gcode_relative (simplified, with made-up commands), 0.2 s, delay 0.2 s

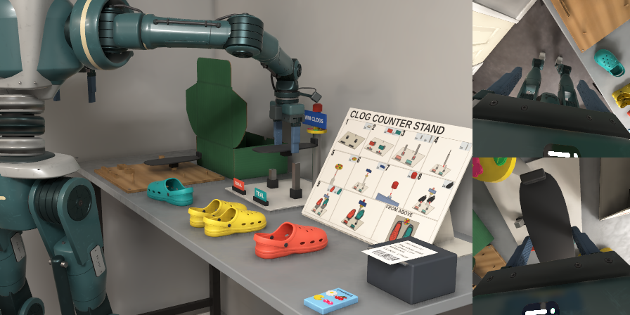R 420 -536 948, 0 1 -100, -65 -76 -1, 77. L 272 51 1077, 0 0 -100, 0 -100 0, 110. Base. Camera -1268 -1095 1294, 90 38 -21, 39 -92 -1

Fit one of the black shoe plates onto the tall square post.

T1 G91 G1 X-2.1 Y-6.3 Z-8.2 A0.0 B0.0 C0.0 S67.3
